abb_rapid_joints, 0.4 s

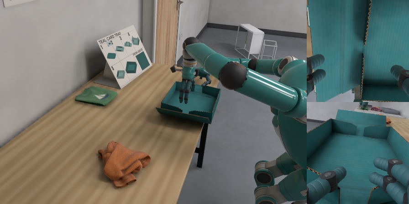R joints 58 69 -19 86 142 -71 1, 544 -198 862, 3 97 -24, 99 1 17, 34, tips 0 -25 144, 12 30 147, -12 23 145. L joints 142 57 -92 85 -66 90 -35, 560 113 940, 0 0 -100, -3 -100 0, 92, tips 0 55 146, 12 -54 147, -12 -54 147. Torso joints 323. Base. Camera 383 1286 1548, 24 -84 -48, -96 -29 3
T_ROB_R: MoveAbsJ [58.3,68.5,-19.1,86.3,142.0,-70.6,1.4], vmax, fine, tool0;
T_ROB_R: g_MoveTo 33.9;
T_ROB_R: Set_thumb [0.0,-24.7,144.0];
T_ROB_R: Set_index [11.5,29.6,146.6];
T_ROB_R: Set_middle [-11.5,22.9,145.2];
T_ROB_L: MoveAbsJ [141.5,56.7,-92.3,84.7,-66.3,90.3,-35.2], vmax, fine, tool0;
T_ROB_L: g_MoveTo 92.4;
T_ROB_L: Set_thumb [0.0,55.4,145.7];
T_ROB_L: Set_index [11.5,-54.3,146.7];
T_ROB_L: Set_middle [-11.5,-53.9,146.6];
Set_torso [323.2];
Set_base [0.0,0.0,0.0];

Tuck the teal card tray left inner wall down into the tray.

T_ROB_R: MoveAbsJ [58.2,68.1,-19.5,86.1,141.7,-70.5,1.2], vmax, fine, tool0;
T_ROB_R: g_MoveTo 42.8;
T_ROB_R: Set_thumb [0.0,-29.9,145.2];
T_ROB_R: Set_index [11.5,29.8,146.6];
T_ROB_R: Set_middle [-11.5,28.6,146.7];
T_ROB_L: MoveAbsJ [140.6,64.9,-94.0,87.7,-67.2,90.3,-40.8], vmax, fine, tool0;
T_ROB_L: g_MoveTo 77.5;
T_ROB_L: Set_thumb [0.0,44.3,145.7];
T_ROB_L: Set_index [11.5,-46.8,146.7];
T_ROB_L: Set_middle [-11.5,-46.4,146.6];
Set_base [0.1,0.0,0.0];
